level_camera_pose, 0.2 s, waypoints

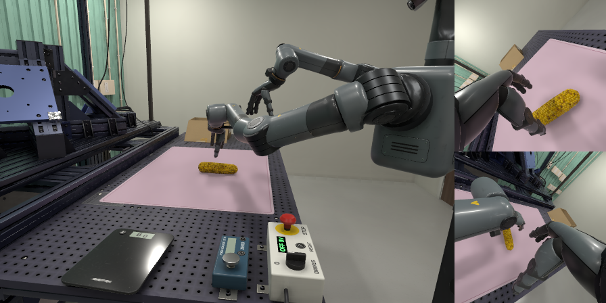R 135 115 1128, 0 100 0, -62 0 78, 96, tips 17 -13 122, 29 106 124, 6 107 125, -18 107 121. L -34 291 1223, -11 98 18, -11 17 -98, 83, tips 17 3 124, 28 -97 125, 6 -96 125, -17 -97 121. Camera 410, 1 24 97, 100 -3 0
R534529532500600500438500578096t500500500i500500500m500500500r500500500 L491573556489598518489517402083t500500500i500500500m500500500r500500500

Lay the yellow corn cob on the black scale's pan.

L492578560488597519489518402083i500501500m500501500
